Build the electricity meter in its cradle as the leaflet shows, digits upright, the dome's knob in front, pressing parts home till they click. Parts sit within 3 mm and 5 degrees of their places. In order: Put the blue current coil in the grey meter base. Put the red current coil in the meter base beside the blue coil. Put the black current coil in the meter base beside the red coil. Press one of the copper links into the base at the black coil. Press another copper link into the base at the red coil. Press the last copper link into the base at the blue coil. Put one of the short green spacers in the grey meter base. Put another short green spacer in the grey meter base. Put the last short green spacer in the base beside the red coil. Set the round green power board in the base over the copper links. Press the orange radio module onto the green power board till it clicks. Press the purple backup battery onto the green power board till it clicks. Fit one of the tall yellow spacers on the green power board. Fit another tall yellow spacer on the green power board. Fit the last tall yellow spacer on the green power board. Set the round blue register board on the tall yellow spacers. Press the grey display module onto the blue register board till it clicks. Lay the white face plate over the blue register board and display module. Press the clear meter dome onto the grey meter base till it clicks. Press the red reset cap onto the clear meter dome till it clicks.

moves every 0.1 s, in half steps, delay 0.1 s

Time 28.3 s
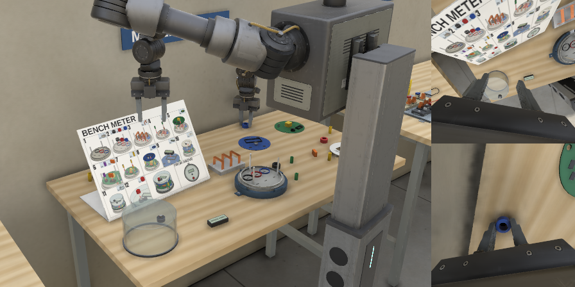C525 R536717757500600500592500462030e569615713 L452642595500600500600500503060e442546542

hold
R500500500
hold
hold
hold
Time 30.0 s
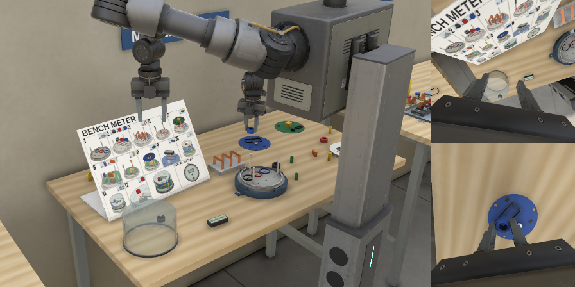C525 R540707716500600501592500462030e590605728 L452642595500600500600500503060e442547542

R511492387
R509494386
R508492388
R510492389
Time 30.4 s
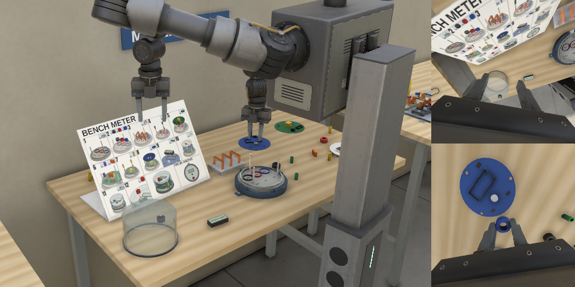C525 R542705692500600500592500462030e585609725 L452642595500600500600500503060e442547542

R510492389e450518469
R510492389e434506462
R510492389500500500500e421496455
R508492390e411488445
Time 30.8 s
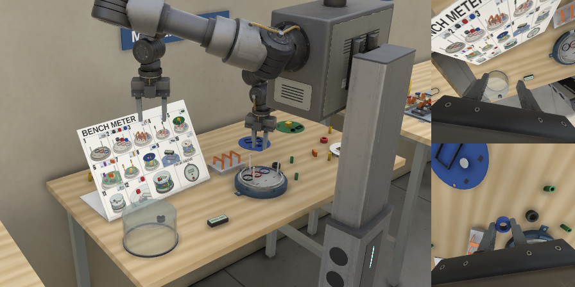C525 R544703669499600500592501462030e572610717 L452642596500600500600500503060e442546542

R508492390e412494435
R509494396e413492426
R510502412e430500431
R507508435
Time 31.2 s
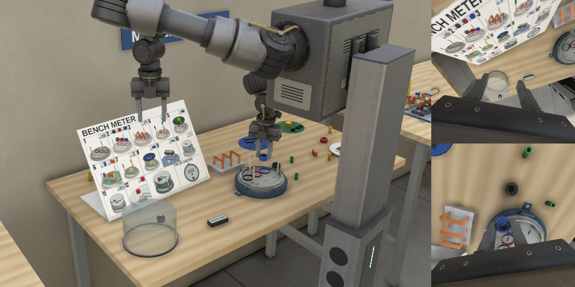C525 R545703647499600501592501462030e554609702 L452643595500600500600500503060e442546542

R505512461
R502512484
R501508496
R500504500
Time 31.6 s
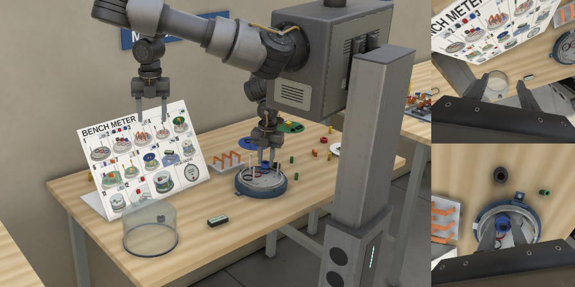C525 R546705642500600500592500462030e552612697 L452642595500600500600500503060e442547542

hold
hold
R500502497
R500504497
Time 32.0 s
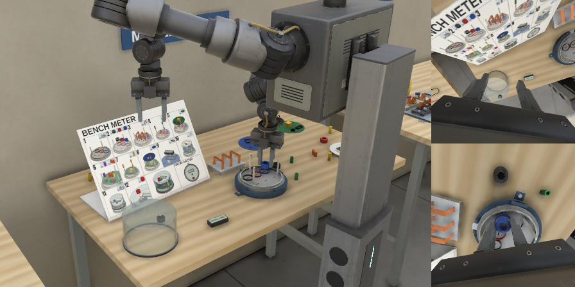C525 R546705642500600500592500462030e552613697 L452642595500600500600500503060e442547542

R497508498
R497512498
R498516499
R500516500
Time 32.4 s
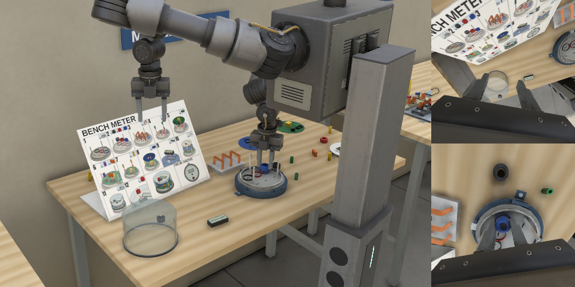C525 R545708641500600500592500462030e552614697 L452642595500600500600500503060e442547542

R502512501
R502508501
hold
hold
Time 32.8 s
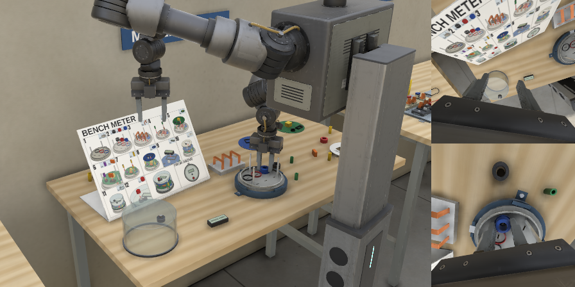C525 R546709641500600500592500462030e553616697 L452642595500600500600500503060e442547542

R500502500500500500511
hold
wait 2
R500498500
R500488500
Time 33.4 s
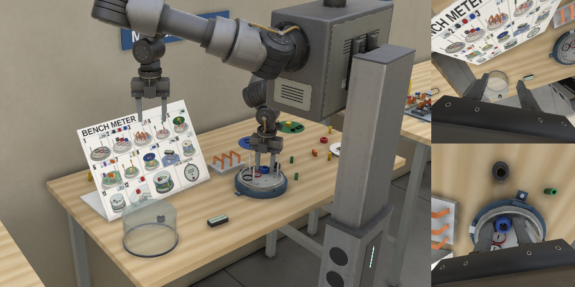C525 R545710641500600500592500462041e553616697 L452642595500600500600500503060e442547542

R502478501
R508468509
R520464520
R535474540
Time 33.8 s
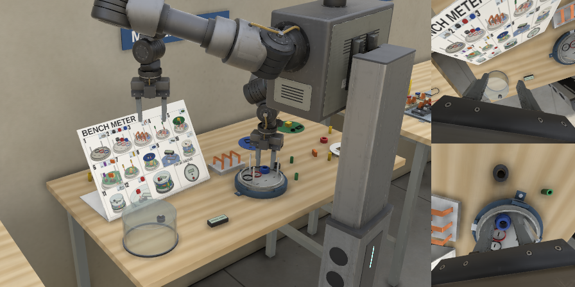C525 R547705643500600500592500462041e553612699 L452642595500600500600500503060e442547542

R553486559
R566498571e565488570
R571504578500500500507
R573508579
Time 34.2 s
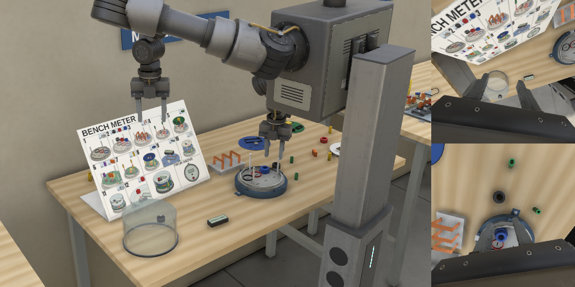C525 R558702655500600500592500462041e566609713 L452642595500600500600500503060e442547542

R575508580
R573508579
R573508579e629484562
R573508579e635480551
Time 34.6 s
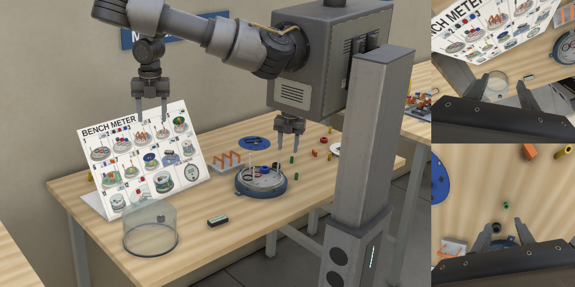C525 R573704672500600500592500462048e591607728 L452642595500600500600500503060e442547542

R573508582
R573508579e659486526
R573506579e657482512
R573506579
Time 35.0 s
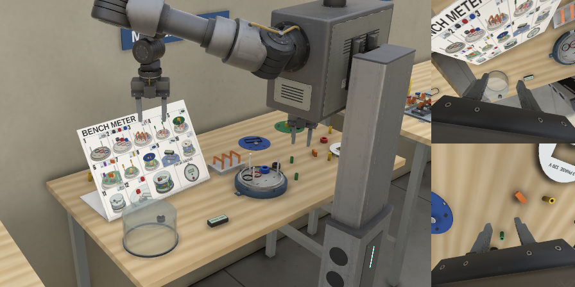C525 R589705689500600500592500461048e623604734 L452642596500600500600500503060e442547542

R572508580
R571508578
R571508578
R568506575
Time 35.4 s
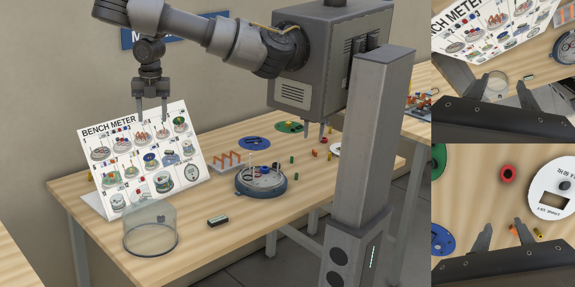C525 R604707706500600500592500461048e648597731 L452642595500600500600500503060e442547542

R562506568
R548504552
R530502533
R512500517
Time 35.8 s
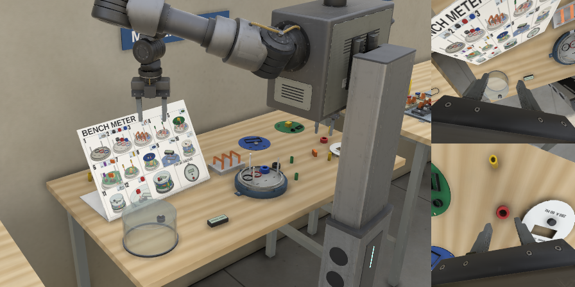C525 R616708719500600500592500462048e659593728 L452642595500600500600500503060e442546542

Re499496502
hold
hold
R501510498
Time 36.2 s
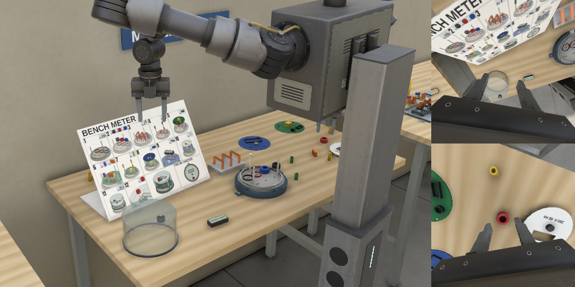C525 R617708720500600500592500462048e659593728 L452643595500600500600500503060e442547542

R500522500
R498532499
R497536500
R500532500
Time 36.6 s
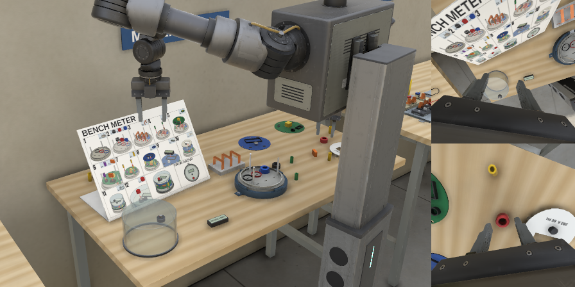C525 R617713720500600500592500462048e656596729 L452642595500600500600500503060e442547542

R500520500
R501510498
hold
R500500500
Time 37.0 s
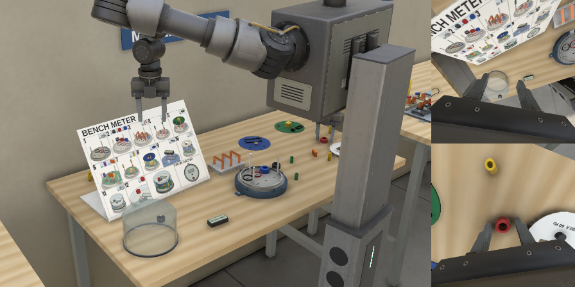C525 R617717720500600500592500462048e654598729 L452642595500600500600500503060e442547542

R500498500498500499460
R500498500498500499460
R499500502500500500460
R500500500500500500460
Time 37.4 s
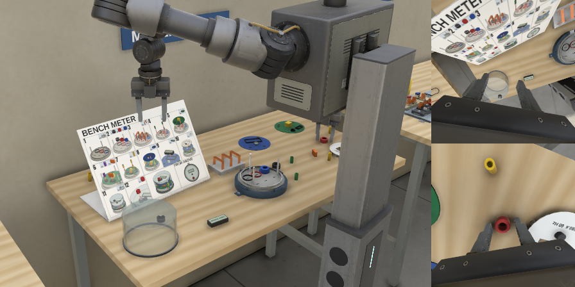C525 R617717720500600500592499462033e654598729 L452642595500600500600500503060e442547542

hold
hold
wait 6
R500490500
R497480498
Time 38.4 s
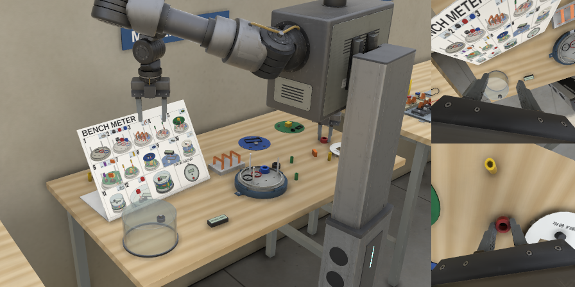C525 R617717720500600500592499462030e655598729 L452642595500600500600500503060e442547542

R489468489
R477462475e492484507
R458466453e469492514
R440472436
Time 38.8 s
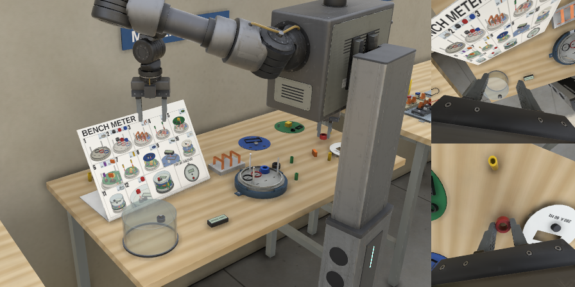C525 R613710716500600500592500461030e653595730 L452642595500600500600500503060e442546542

R429478425
R424480421
R425482420
R425482417e377528509
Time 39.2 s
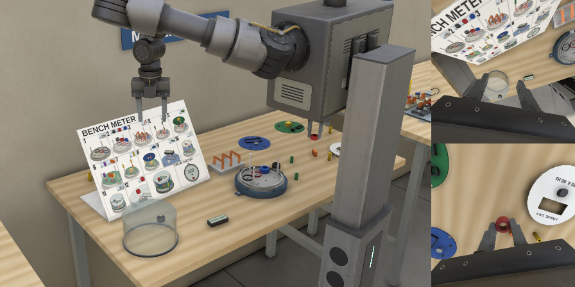C525 R598706700500600500592500462030e634600734 L452642595500600500600500503060e442546542

R425482417e360524501
R425482420e353520491
R425482420
R424480419
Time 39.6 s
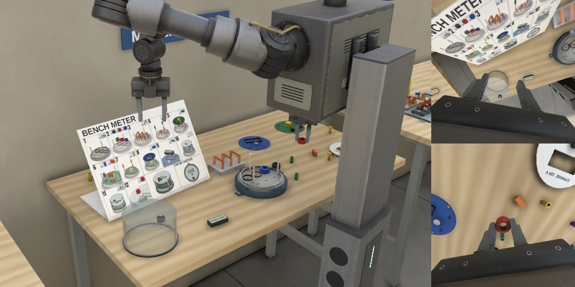C525 R583702683500600500592500462030e604605732 L452642595500600500600500503060e442547542

R424480419
R424480419
R425482420
R425482420e369478427
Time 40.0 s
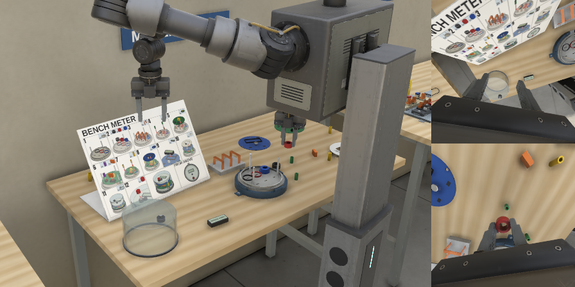C525 R566698666500600500592500462030e574607720 L452642595500600500600500503060e442546542

R427482421e374464421
R427480421e394470418
R427482418e414482419
R429486422e425480420
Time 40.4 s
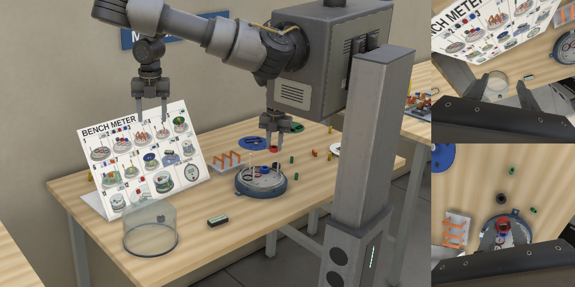C525 R550694649501600500592499462030e551601703 L452643595500600500600500503060e442547542

R438504432e444494429
R453526446e465516443
R472548468e488536463
R488560486
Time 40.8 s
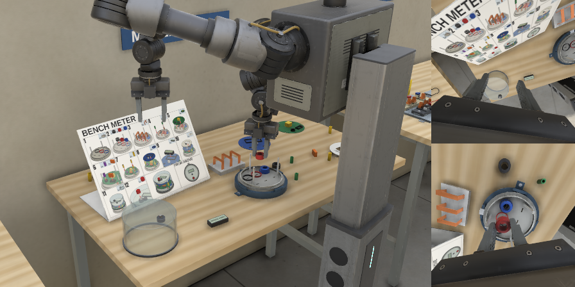C525 R538696636501600500592499462030e543603690 L452642595500600500600500503060e442547542

R497548498
R500528500
R502512501
hold
